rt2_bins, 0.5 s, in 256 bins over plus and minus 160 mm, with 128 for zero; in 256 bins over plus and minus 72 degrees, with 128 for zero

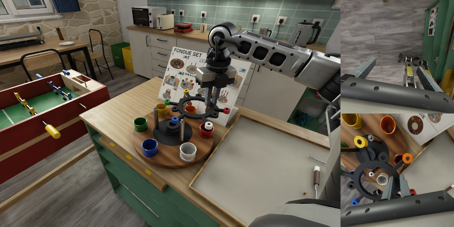R 413 -424 204, 0 0 -100, -32 -95 0, 15. L 330 330 286, 0 0 -100, 0 -100 0, 110. Base. Head -34 37. Camera 112 -49 505, 66 -45 -61, -56 -83 0

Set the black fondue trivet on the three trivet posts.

0 177 154 113 128 128 93 255 128 128 128 128 128 128 0 128 128 128 128 128
